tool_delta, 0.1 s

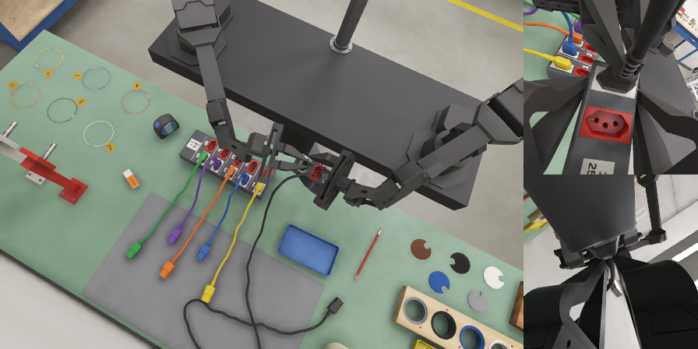R 146 660 261, 96 -7 -29, 26 -28 92, 9. L 155 710 271, -67 50 54, 50 -23 83, 49. Camera 856, 5 94 33, 100 -6 0

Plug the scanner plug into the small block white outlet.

R498499501500500500496 L502499498500501500496
